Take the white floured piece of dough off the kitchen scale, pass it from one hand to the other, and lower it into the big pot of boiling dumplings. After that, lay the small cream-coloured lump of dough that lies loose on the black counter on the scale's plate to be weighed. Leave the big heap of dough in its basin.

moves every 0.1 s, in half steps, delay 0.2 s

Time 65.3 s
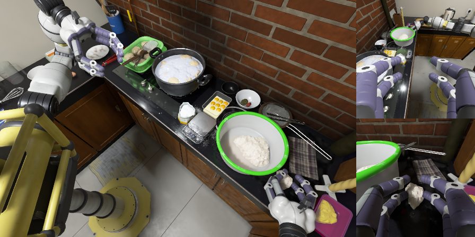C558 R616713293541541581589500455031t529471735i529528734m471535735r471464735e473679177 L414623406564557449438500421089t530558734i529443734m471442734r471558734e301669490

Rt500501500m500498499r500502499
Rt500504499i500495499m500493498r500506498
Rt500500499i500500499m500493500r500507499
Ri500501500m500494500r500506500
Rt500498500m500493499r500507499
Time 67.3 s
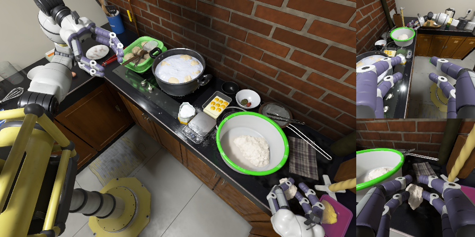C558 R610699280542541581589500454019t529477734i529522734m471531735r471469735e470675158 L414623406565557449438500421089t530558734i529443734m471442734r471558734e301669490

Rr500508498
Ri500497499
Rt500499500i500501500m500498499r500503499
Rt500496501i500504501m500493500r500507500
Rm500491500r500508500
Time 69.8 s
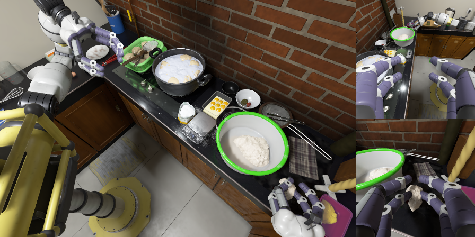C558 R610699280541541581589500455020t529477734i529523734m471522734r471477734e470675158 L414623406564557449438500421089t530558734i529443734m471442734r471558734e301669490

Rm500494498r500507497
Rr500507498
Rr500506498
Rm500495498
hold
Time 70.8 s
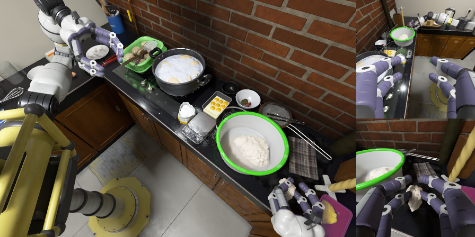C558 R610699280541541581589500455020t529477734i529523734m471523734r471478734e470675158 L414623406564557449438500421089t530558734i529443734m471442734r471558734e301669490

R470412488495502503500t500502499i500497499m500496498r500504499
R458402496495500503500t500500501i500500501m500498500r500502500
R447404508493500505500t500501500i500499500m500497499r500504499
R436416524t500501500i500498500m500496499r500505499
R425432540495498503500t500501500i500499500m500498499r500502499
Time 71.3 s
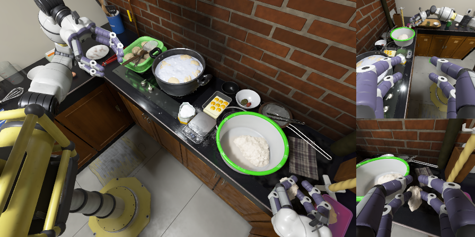C558 R602679279543544579588500452016t529479734i529521734m471523735r471477735e470664148 L414623406564557449438500421089t530558734i529443734m471442734r471558734e302669490

R420452553495498503500t500502499i500497499m500495498r500505498
R417468567
R418484571500500502500e499468496
R415494575e500468498
R417494575500498502500e503474507
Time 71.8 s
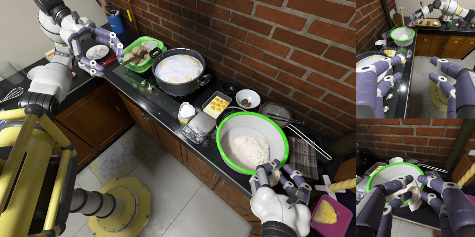C558 R581666292543548577587499451011t529481733i529518733m471523734r471478735e468650142 L414623406564557449438500421089t530558734i529443734m471442734r471558734e302669490

R415504577
R419494577500498500500
R418500573498500502500
R417498577m500496499
R419498577
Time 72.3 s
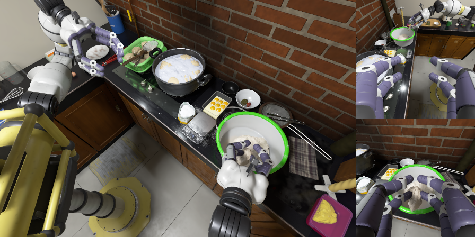C558 R558665313544548576586499450010t529482733i529518733m471523734r471478735e469642144 L414623406564557449438500421089t530558734i529443734m471442734r471558734e301669490

R417502577500498502500
R419508577500500502500e515496548
R424516580e515498554
R430528582
R433536580
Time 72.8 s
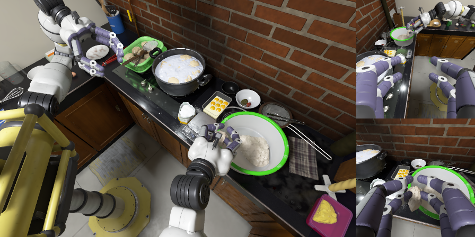C558 R536666334545549575586500449010t529482733i529518733m471523734r471478735e473640155 L414623406564557449438500421089t530558734i529443734m471442734r471558734e301669490

R444550576502500498500
R455558570
R467562563
R477560552502500498500m500496499e504546542
R488554540e501542533
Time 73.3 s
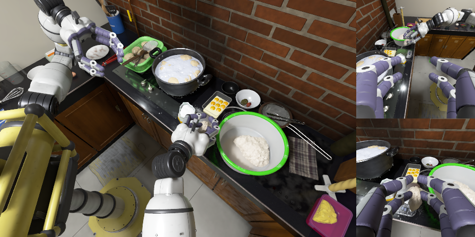C558 R521678355545549575586500448010t529482733i529518733m471523734r471478735e477647173 L414623406564557449438500421089t530558734i529443734m471442734r471558734e302669490

R492548531502498498500e500542522
R495546525e498538518
R498532518502500498500e499524516
R498514508e499512504
R498504502
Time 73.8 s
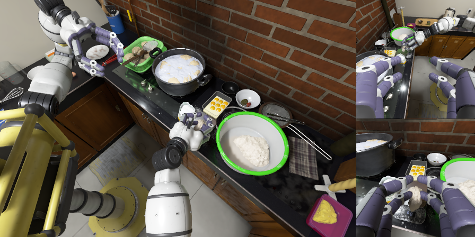C558 R518692365545548575586500449010t529482733i529518733m471522735r471478735e477658183 L415623406564557449438500421089t530558734i529443734m471442734r471558734e301669490

hold
hold
hold
hold
hold
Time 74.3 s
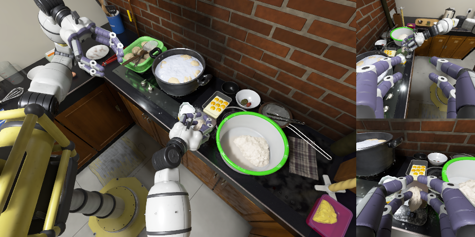C558 R517693365546547576586500448010t529482733i529518733m471522735r471478735e477660184 L414623406564557449438500421089t530558734i529443734m471442734r471558734e301669490

hold
hold
hold
hold
hold
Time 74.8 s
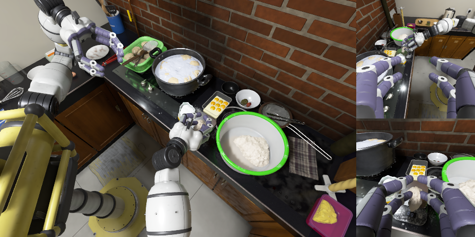C558 R518693365546547576586500448010t529482733i529518733m471522735r471478735e477660184 L414623406564557449438500421089t530558734i529443734m471442734r471558734e301669490

hold
hold
hold
hold
hold
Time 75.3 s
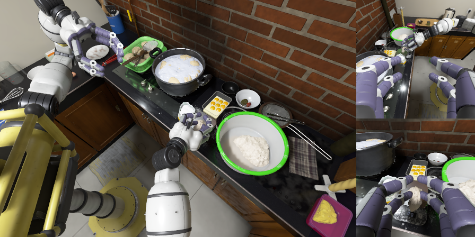C558 R518693365546547576586500448010t529482733i529518733m471522735r471478735e477660184 L414623406564557449438500421089t530558734i529443734m471442734r471558734e301669490

hold
hold
hold
hold
hold
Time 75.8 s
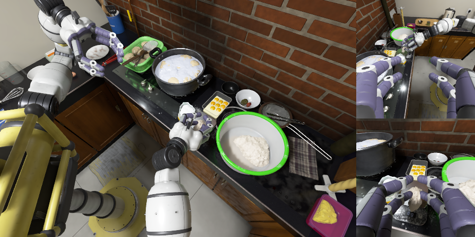C558 R517693365546547576586500448010t529482733i529518733m471522735r471478735e477660184 L414623406564557449438500421089t530558734i529443734m471442734r471558734e301669490

hold
hold
hold
hold
hold
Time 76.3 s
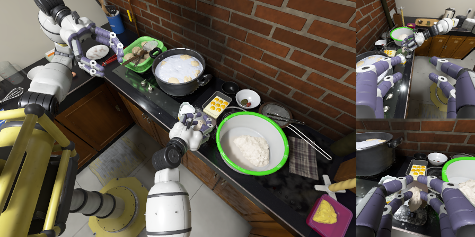C558 R518693365546547576586500448010t529482733i529518733m471522735r471478735e477660184 L414623406564557449438500421089t530558734i529443734m471442734r471558734e301669490

hold
hold
hold
hold
hold
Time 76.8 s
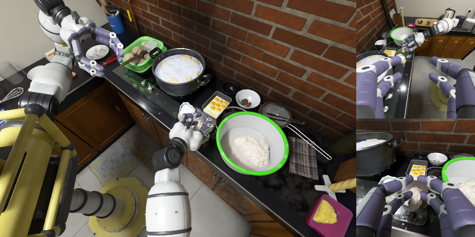C558 R517693365546547576586500448010t529482733i529518733m471522735r471478735e477660184 L414623406564557449438500421089t530558734i529443734m471442734r471558734e301669490

hold
hold
R508510512500496502500
R515522526498494502500
R518526530498494502500
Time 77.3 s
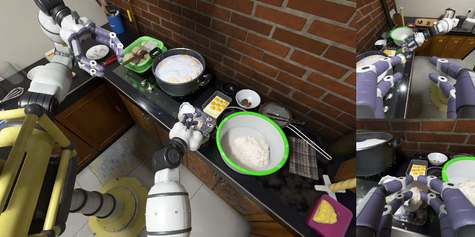C558 R518693365545547576586500449010t529482733i529518733m471522734r471478735e477660184 L414623406564557449438500421089t530558734i529443734m471442734r471558734e301669490

R517526528498494502500
R514526523498494502500
R511526518
R509526514498498500500
R506524511
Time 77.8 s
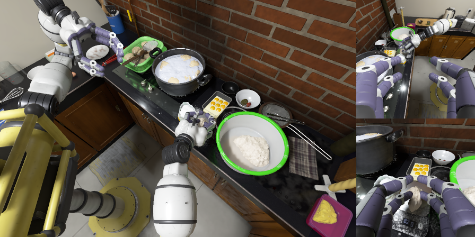C558 R522700373540550577589500454010t529482733i529518733m471522734r471479734e477659190 L414623406564557449438500421089t530558734i529443734m471442734r471558734e302669490

R505522507
R501518504
R502512502
hold
hold
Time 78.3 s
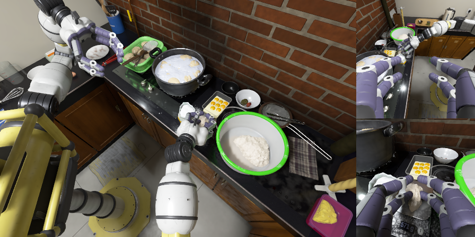C558 R523705375539550577589500455010t529482733i529518733m471522734r471479734e477662193 L414623406564557449438500421089t530558734i529443734m471442734r471558734e302669490

hold
hold
hold
Rt500498500i500502500m500499499r500501499
Rt500490501i500511501m500507500r500492500
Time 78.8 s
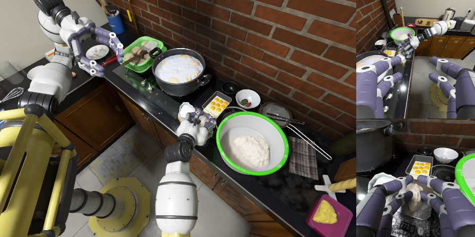C558 R523705375539550577589500455010t529482733i529518733m471522734r471479734e477662193 L414623406564557449438500421089t530558734i529443734m471442734r471558734e301669490

Rt500482501i500519501m500515500r500484500
Rt500482501i500519501m500516500r500483501
Rm500512500r500485501
Rt500496500m500505500
Rr500498500
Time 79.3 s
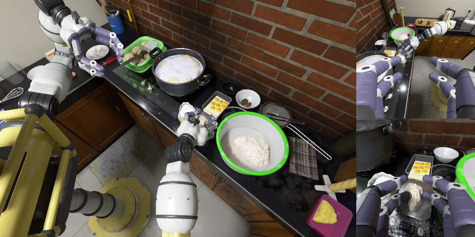C558 R523706375539550577589500455051t529461735i529538735m471539734r471462734e477662193 L414623406564557449438500421089t530558734i529443734m471442734r471558734e301669490

Rr500501500
hold
hold
hold
R490486490t500497500i500503500m500502500r500498500
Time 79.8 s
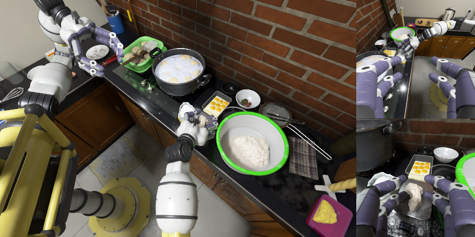C558 R523706375540550577589500454054t529460734i529540735m471540734r471460735e477662193 L414623406564557449438500421089t530558734i529443734m471442734r471558734e301669490

R478472477t500485500i500515500m500514500r500486500
R467458463t500474500i500526500m500526500r500474500
R458450455498500502500t500467500i500533500m500534500r500466500e503462456
R452442445495502503500e502450451
R445438438493504505500t500489500e501442455
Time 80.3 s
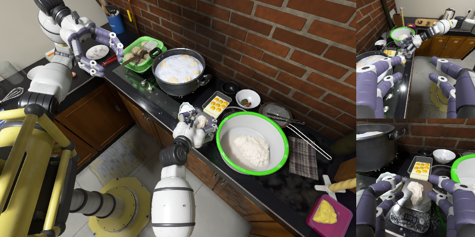C558 R517698368540550577589499454106t529433735i529565735m471565735r471435735e477659185 L414623406564557449438500421089t530558734i529443734m471442734r471558734e301669490

R444438433493506507500e499438455
R446446434490506508500r500499500e498438461
R446436434491506506500i500501500
R444438433489506506500
R448444434488506508500
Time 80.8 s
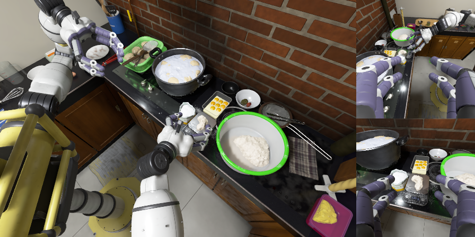C558 R502681349543555572586500449129t529422735i529577735m471577734r471422735e477645172 L414623406564557449438500421089t530558734i529443734m471442734r471558734e301669490

R451444439490506508500
R453446441491504506500
R457456450491504504500
R467464461491504504500
R475474470493502505500
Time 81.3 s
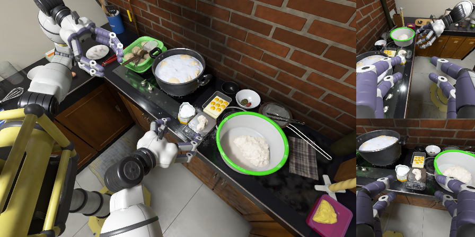C558 R489667332544561565583500444129t529422735i529577735m471577734r471422735e474631163 L414623406565557449438500421089t530558734i529443734m471442734r471558734e301669490

R485484483495502503500
hold
hold
hold
hold
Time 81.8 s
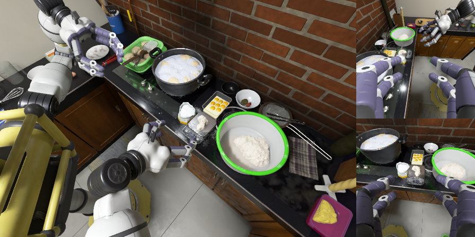C558 R486663328544564563582500442129t529422735i529577735m471577734r471422735e473627161 L414623406564557449438500421089t530558734i529443734m471442734r471558734e301669490

hold
hold
hold
hold
hold
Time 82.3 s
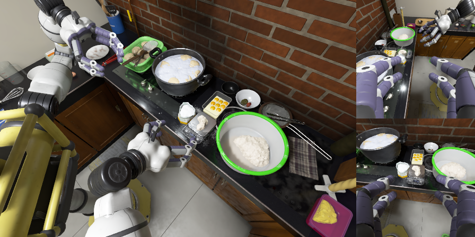C558 R486664328544564563582500443129t529422735i529577735m471577734r471422735e473626161 L414623406564557449438500421089t530558734i529443734m471442734r471558734e301669490

hold
hold
hold
hold
hold
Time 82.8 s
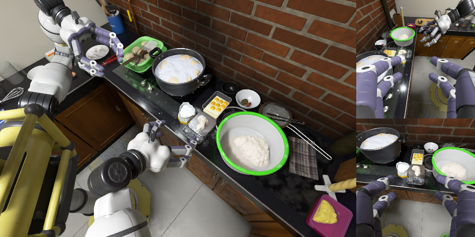C558 R486663328544564563582500443129t529422735i529577735m471577734r471422735e473626161 L414623406564557449438500421089t530558734i529443734m471442734r471558734e301669490

hold
hold
hold
hold
hold
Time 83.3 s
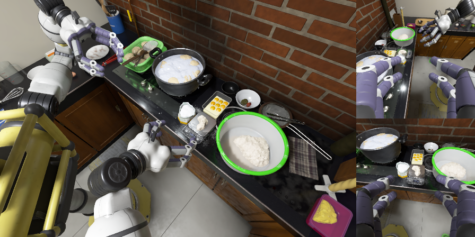C558 R486663328544564563582500443129t529422735i529577735m471577734r471422735e473626161 L414623406564557449438500421089t530558734i529443734m471442734r471558734e301669490

done
